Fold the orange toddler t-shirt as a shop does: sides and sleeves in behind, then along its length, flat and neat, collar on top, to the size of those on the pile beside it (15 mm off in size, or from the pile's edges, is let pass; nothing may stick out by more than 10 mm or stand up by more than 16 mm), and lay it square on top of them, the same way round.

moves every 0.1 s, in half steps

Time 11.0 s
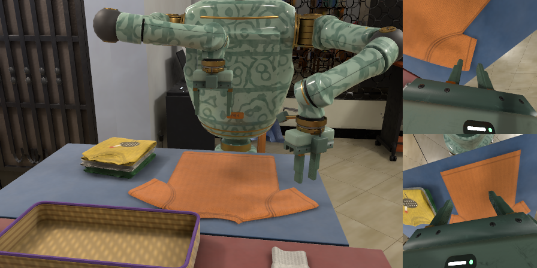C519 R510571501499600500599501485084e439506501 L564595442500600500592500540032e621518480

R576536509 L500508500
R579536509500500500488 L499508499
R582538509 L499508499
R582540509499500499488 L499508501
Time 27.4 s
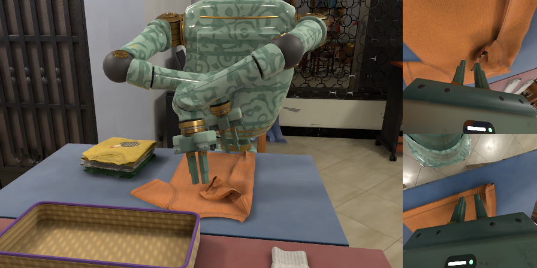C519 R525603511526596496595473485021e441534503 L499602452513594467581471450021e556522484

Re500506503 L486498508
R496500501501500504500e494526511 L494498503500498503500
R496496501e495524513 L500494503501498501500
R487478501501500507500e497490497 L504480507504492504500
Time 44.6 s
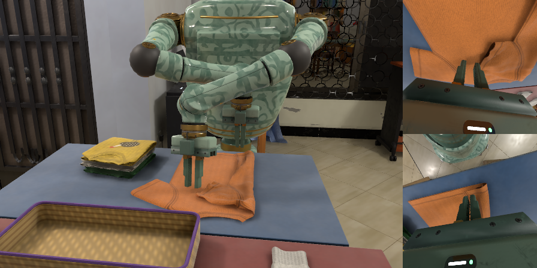C519 R531599510500600500599500485004e461529495 L494604451497597475588490453019e561526483

R504494496 L496480517507492507500
R504494496 L509462516508488503503
R504496499 L515452513510486502500
R504496499 L515452513511484500500
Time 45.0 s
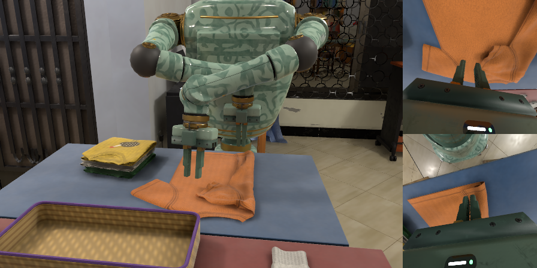C519 R532598509500600500599500485004e462528495 L494597454494598480591498459022e565522480

R503496497 L514454515510484499500
R503496497 L514454515510486499500
R501498499 L509472510507492499500
hold
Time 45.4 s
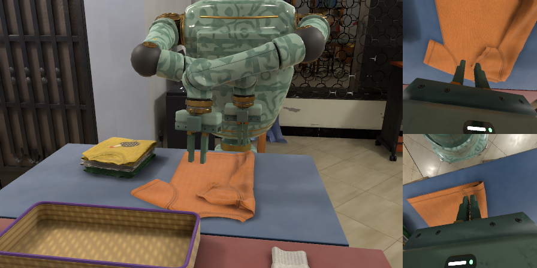C519 R532597508500600500599500485004e462528495 L497589457496599486595500468022e568517479

hold
L500498500
R503500500500500500504
R513506502
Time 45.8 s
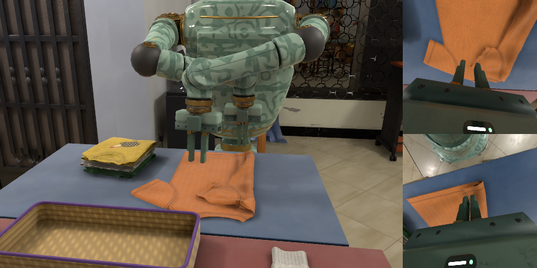C519 R532597508500600500599500485006e463528495 L497589457496599487595500468022e568517479

R525512504500500500504
R531516504
R531516504
R520518504
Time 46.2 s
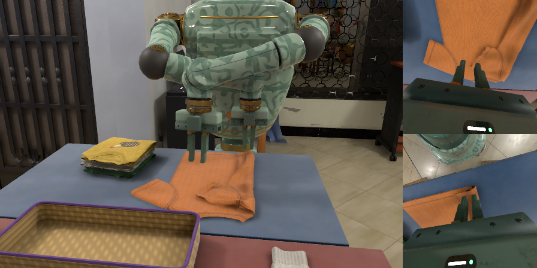C519 R538600509500600500599500485010e469530495 L497589457496599487595500468022e568517479

R508520503
R501520501
R501520501
R501520501
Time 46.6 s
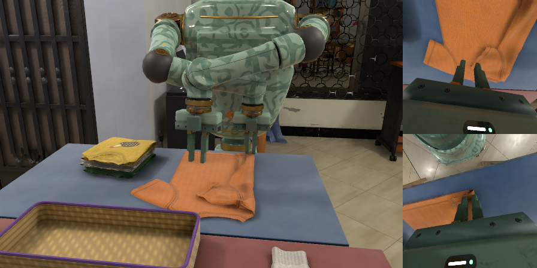C519 R539605509500600500599500485010e470533496 L497589457496599487595500468022e568517479

R501520501
R501512501
R501500501
R497486497
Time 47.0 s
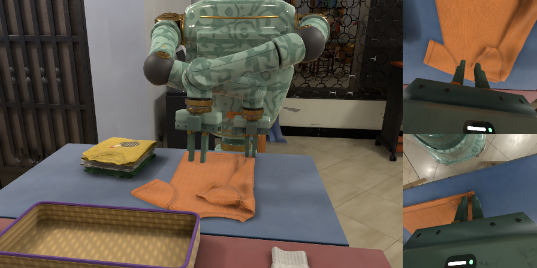C519 R539607509500600500599500485010e471534496 L497589457496599487595500468022e568517479

R492472491
R491464487
R491464487
R486470485
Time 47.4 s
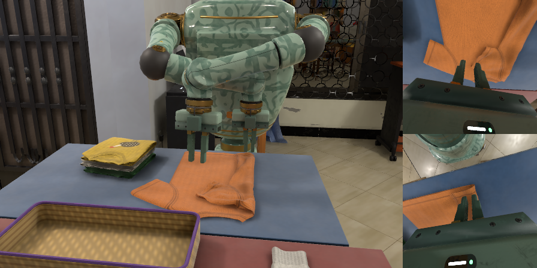C519 R538601507500600500599500485010e468530495 L497589457496599487595500468022e568517479

R479478484
R475482479e470490500
R478484482
R486488488
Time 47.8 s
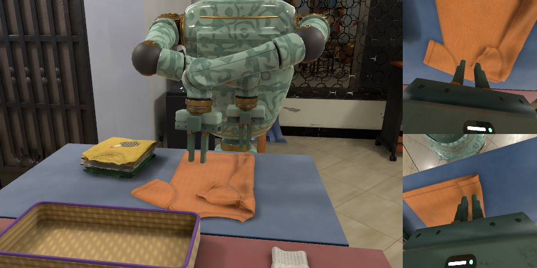C519 R534597503500600500599500485010e463527495 L497589457496599487595500468022e568517479

hold
hold
hold
R513510491 L516510488503496500497
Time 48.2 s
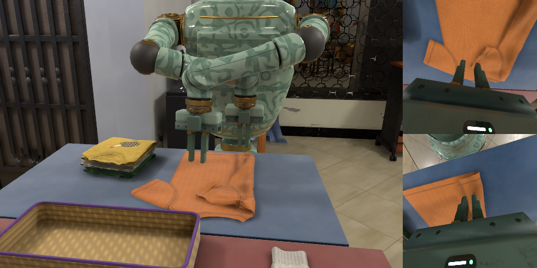C519 R533596502500600500599500485010e462526495 L497589457496599487595500468020e568517479

R525520480 L535520476507492499494
R524522478 L550528465509488498500
R516518485 L553530460509486498497
R507526493 L554532458511486498500
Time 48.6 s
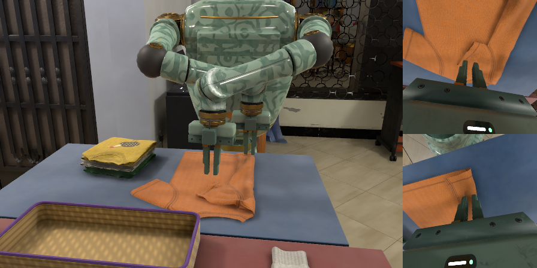C519 R537601498500600500599501485010e466529495 L507595449498600493597500477013e573520477

R503534500 L554530458511488498500
R501534501 L551528461509488498500
R500526500 L542524469506490497500
R499514501 L524520478504494499500
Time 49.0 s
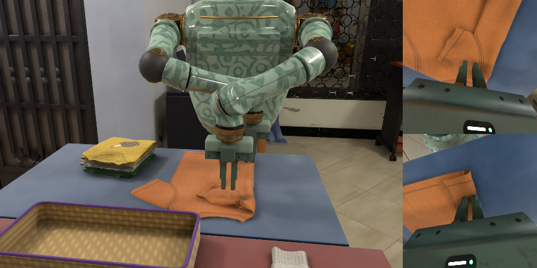C519 R537607498500600500599500485010e468533496 L516601442500600499599500484013e576524477

R500500503 L509518483501498499503
R499476501 L501518486
R499456493 L499518484500500500494
R493462457 L499512479
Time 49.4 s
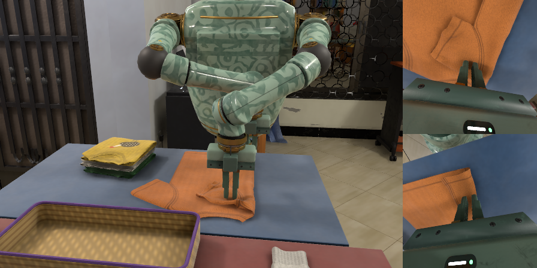C519 R537602496500600500599500485010e467530495 L517605438500600501599500485010e573527479

R488484424e490486498 L500508473
R490510439e496508501 L498506472
R495530477 L500500470497500500500
R500534500 L512480478
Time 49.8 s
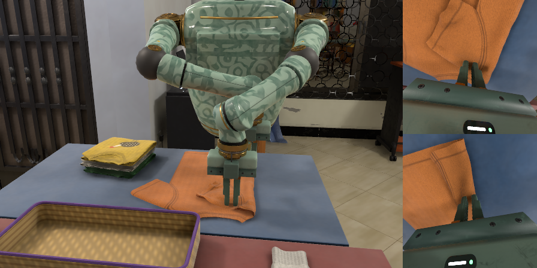C519 R535605486500600500599500485010e466530495 L518606432500600500599500485010e566530481

R503526503 L528462483
R501514501 L546468482
R500500500 L553488481
R500476500 L537512487
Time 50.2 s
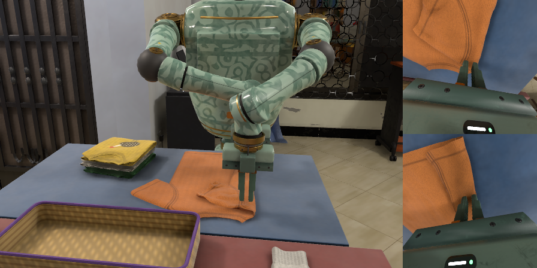C519 R535607486500600500599500485010e466532495 L527601428500600499599500485010e574525478

R499456501500500500504 L513530496
R483458505 L501532501
R466470507 L499524501
R453476508 L500514500
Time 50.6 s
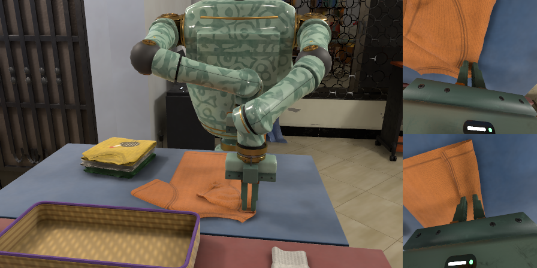C519 R531599487500600500599500485014e462527495 L527607428500600500599500485010e573529479

R447474508 L500500500
R442474510 L500478500
R437474509500500500504 L501460507
R433478507 L505464538
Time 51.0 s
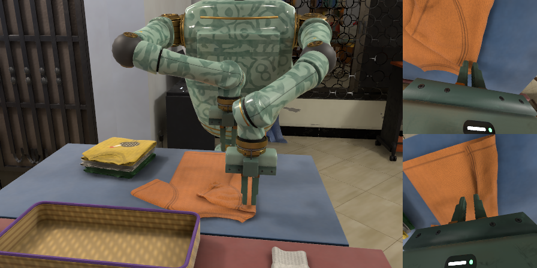C519 R518594489500600500599500485018e450522497 L527602429500600499599500485010e576526478

R432482503501500501503e435486524 L511482571e578482485
R429484503 L512506563
R426484503501500501503 L504526528
R425484501 L498536507503500500500
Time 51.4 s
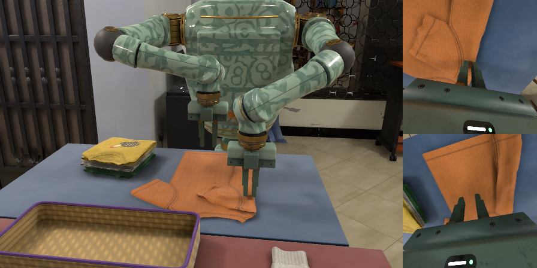C519 R503590489500600500599500485024e436518502 L529604438500600499599500485010e586525476

R426484500 L499528501
R433486501 L501514501
R441486500499500501504
R446488501 L500484500
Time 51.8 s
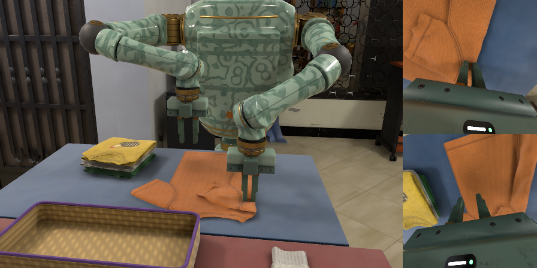C519 R489587489500600500599500485028e424514510 L529607438500600500599500485010e585528477

R452490501 L500462500
R469492502 L500462500
L501480501
hold
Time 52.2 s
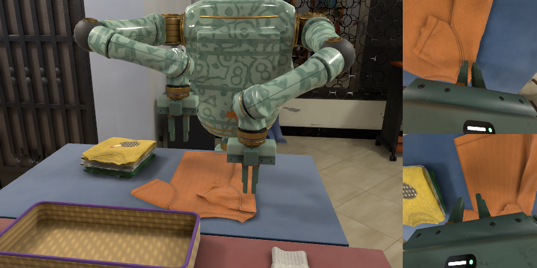C519 R484586489500600500599500485028e419512515 L529601438500600500599500485010e587524476

R500500500
L500498503
R496500496 L506496536
R492500488500502500500 L512496576
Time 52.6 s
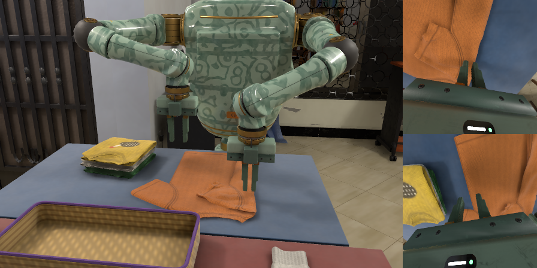C519 R483586488500600500599500485028e419512515 L530601443500600500599500485010e589524475

R488500484 L513510567
R485500481500502500500 L506526533
R483502478500504500500 L501534507
R484502477500504500500 L499528501
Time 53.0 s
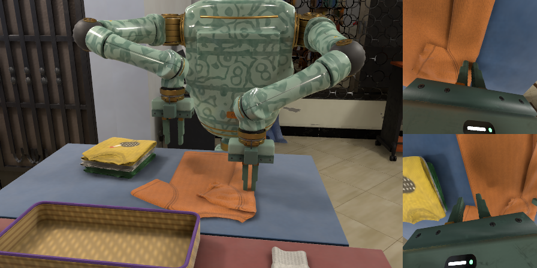C519 R480587484500600501598500482028e418512515 L531606449500600500599500485010e593525476

R484500477500504500500 L501516501
R483500475500504500500
R480500472500504500500 L501484501
R480502472500504500500 L501460504
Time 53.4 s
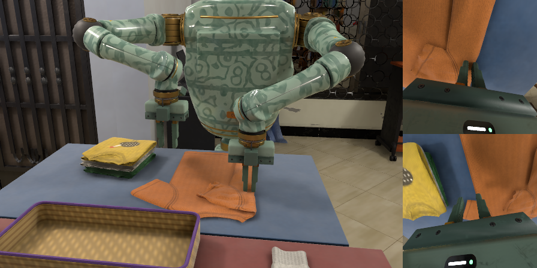C519 R476587478500600501598500480028e417512516 L531605449500600500599500485010e593526476

R480500472499506501500 L505460538
R479500471 L512478581
R479502471499504501500 L512506576
R479502471500506500500 L506526536e510524505
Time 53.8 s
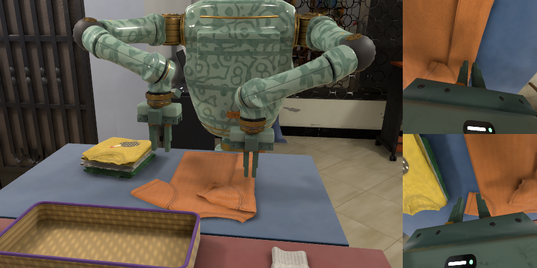C519 R472588472499600500597501476028e418512516 L533602462500600499599500485010e599522475

R477502469500506500500 L501534507
R476502468500504500500 L500528500
R477502469500504500500 L500516503
R479502471500506500500 L500504503
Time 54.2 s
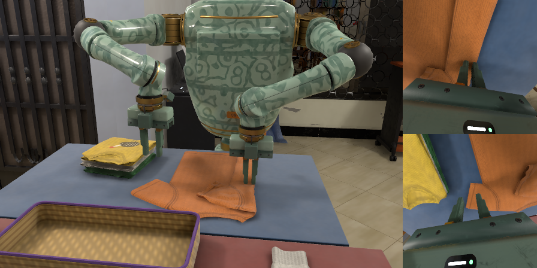C519 R467588466500600501596500473028e418513515 L532607462500600500599500485010e598527476

R479502471499506501500 L501484501
R479502471499504501500 L501460504
R479502471499504499500 L505460538
R480502472499504499500 L512478581
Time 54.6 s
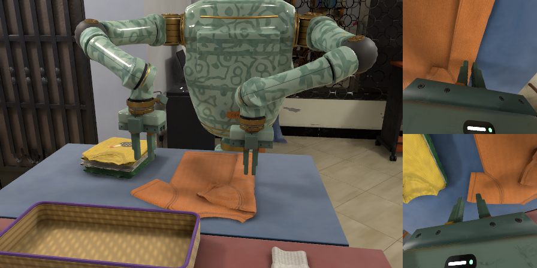C519 R463589460500600501595500470028e420513514 L533601465500600500599500485010e600523476

R483510478499506501500 L512506576
R488518484499506501500 L506526536
R489526488500508500500 L501534507
R491526490500508500500 L500528500
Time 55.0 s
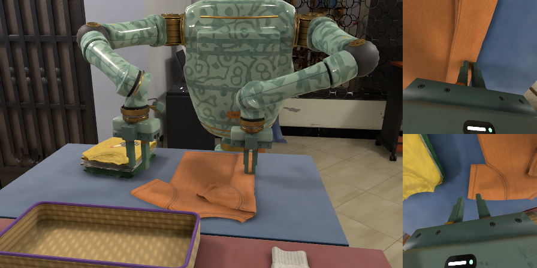C519 R460593455500600501593500464028e421515513 L534606474500600500599500485010e602525476

R492522491500506500500 L501516501
R492520491499504501500 L501504501
R492520491499504501500 L500482500
R493518493500504500500 L500460500
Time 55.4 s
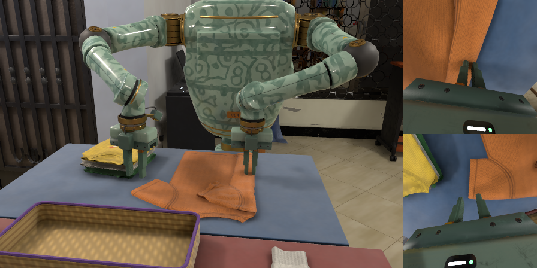C519 R458598453500600500592500461028e422518512 L534605474500600500599500485010e602526476

R496510496500504500500 L500464500
L501484501
L501496501
hold
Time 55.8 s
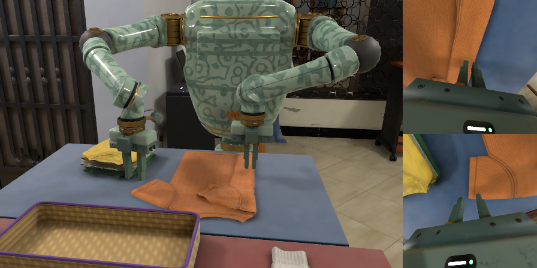C519 R458599453500600501592500460028e423519511 L534601474500600500599500485010e603523476

L499498501500500500503
R500500500500502500500 L490496509
R500500500500504500500 L479490522
R500502500500506500500 L469486531
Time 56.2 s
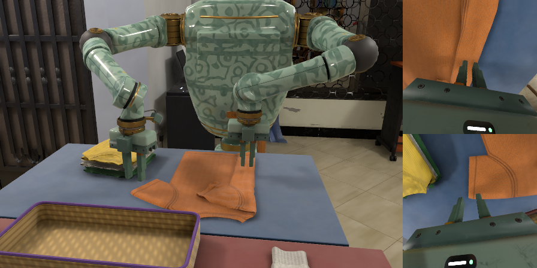C519 R458599453500600501591501459028e423519511 L532600476500600500599500485013e601523476

R500502500500506500500 L463484537500500500504
R503502500500508500500 L461484541
R503502500500508500500 L459484544
R501502499500508500500 L456484546e455506501
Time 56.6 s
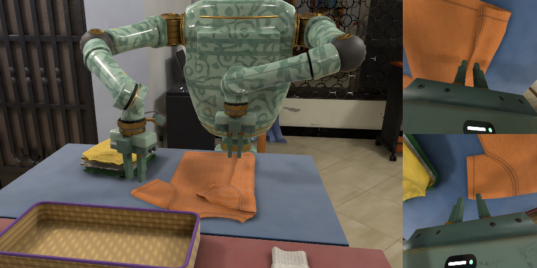C519 R458600452500600501588501453028e423520511 L523597485500600500599500485017e593522475

R501502499499508499500 L451486547500500500504
R501502499499510499500 L448492547
R500502500500510500500 L444498549
R501502501500510500500 L444502549
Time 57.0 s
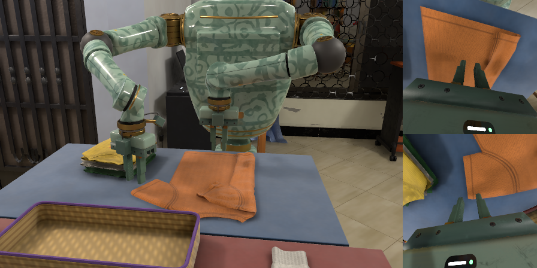C519 R458600452500600501585500447028e424521511 L512596495500600500599500485021e581523476

R503504500500510500500 L443502550500500500503
R501504499500510500500 L444500549
R500502500500508500497 L447500549
R500502500500508500500 L450502546
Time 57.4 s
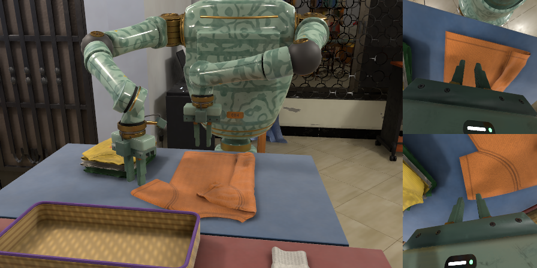C519 R458601452500600501581500442025e424522511 L500596506501600500599499485024e567525480

R500502500499508501497 L450502543e448516523
R501502499499508501500 L457508539
R501502499500508500500 L466516537500500503503
R503502500500508500500 L475524531
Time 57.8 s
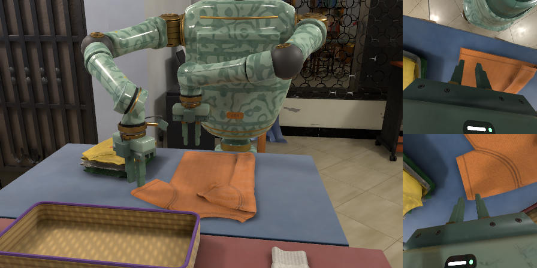C519 R458602451500600500578500437025e424522511 L492598513500600500599500485027e557528485

R501502501500506500500 L482526528
L489518518500500500500
hold
L500500503
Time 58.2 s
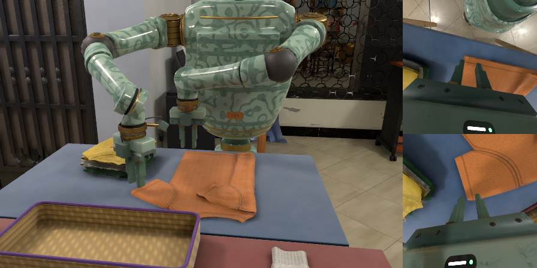C519 R458602451500600500576500435025e424523511 L489602517500600500599500485027e553531488

hold
L500500500
R501502501 L497504500
R501508501 L496510498
R501510501500498500500 L493512498
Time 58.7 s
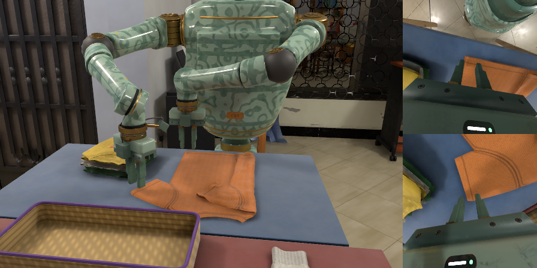C519 R459603452500600500576500435025e424523511 L489603517500600500599500485027e553532488

R501510501 L493514498
R503510503500498500500 L496512498
R501512501 L497510500
R501510501 L500508500
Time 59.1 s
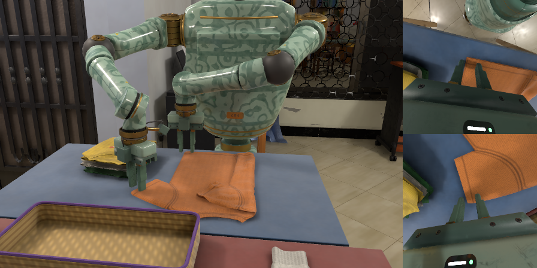C519 R459606452500600500577500436025e425524510 L488606516500600500599500485027e552533489

R501510501 L501510501
R500508500 L501510501
R500508500 L500508500
R500506503 L500504500
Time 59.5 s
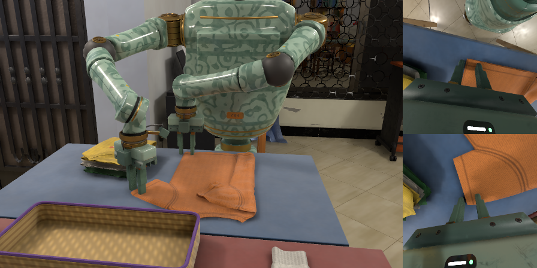C519 R459608452500600500577500436025e426526510 L488608516500600500599500485027e552534490

hold
hold
R500500500
R500500500500500500497 L500504500500500500496
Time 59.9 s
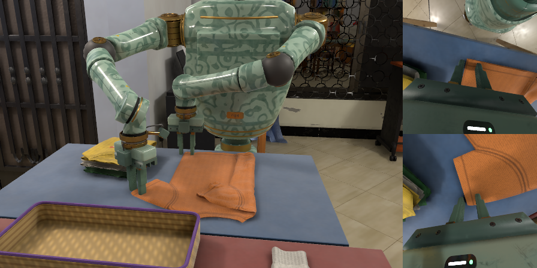C519 R459608452500600500577500436025e425526510 L488608516500600500599500485026e552534490

R501502499 L501504501
R503502497500500500493 L503502500500502500495
L506504500
R504502499500500500495 L506504500500500500496
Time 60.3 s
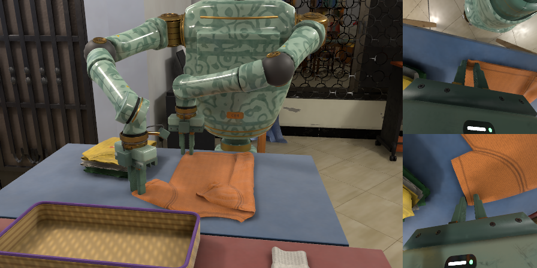C519 R459608451500600500577500436018e426526510 L488608516500600500599500484018e552534489

R506502497 L507504499
R506502497500500500495 L506504497500500500495
R504502496 L507504499
R504502496501500501495 L507504499500500500495
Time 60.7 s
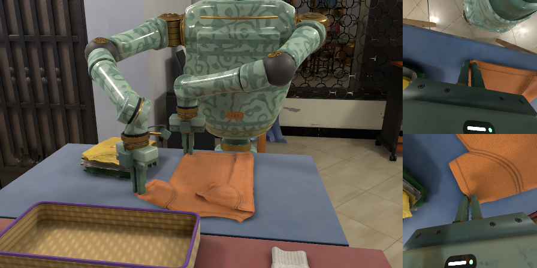C519 R460608451500600500577500436002e427526509 L489608516501600500599499485003e553534489

R504502496 L509504498
R504502496500500500500 L507504499
hold
L504504499
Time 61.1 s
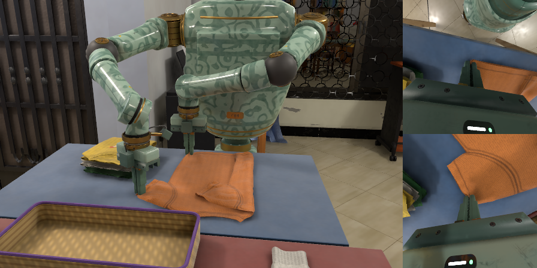C519 R461608450500600500577500436002e428526509 L490608516500600500599500485003e554534488

hold
hold
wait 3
R507494499500498500500 L503502500
R513486499500496500500 L503500500
